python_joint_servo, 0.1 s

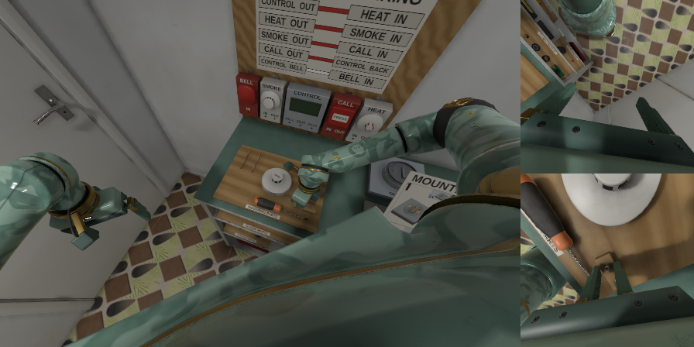R joints 60 56 -108 111 -146 69 18, 297 -271 882, -1 0 -100, 54 -84 -1, 24. L joints 35 44 -42 121 111 -140 109, 359 231 1050, 0 0 -100, 0 100 0, 110. Torso joints 489. Base. Camera 90 -27 1512, 50 -21 -84, -38 -92 0
right.servo_j([1.050, 0.972, -1.889, 1.942, -2.550, 1.202, 0.311])
right.gripper.move(0.024)
left.servo_j([0.603, 0.766, -0.736, 2.120, 1.936, -2.441, 1.899])
left.gripper.move(0.110)
torso.move(0.489)
base.move(0.000, 0.000, 0.000)

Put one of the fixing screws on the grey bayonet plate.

right.servo_j([1.043, 0.968, -1.889, 1.933, -2.552, 1.194, 0.313])
